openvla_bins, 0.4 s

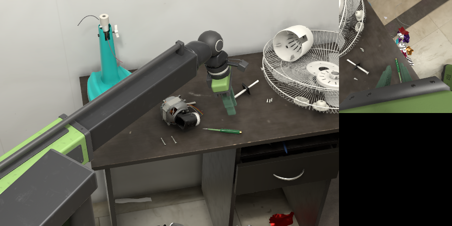R 195 -19 1768, 31 70 65, -15 71 -69, 28. Camera 1314, -1 -73 -68

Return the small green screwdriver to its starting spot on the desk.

128 126 126 128 127 129 65
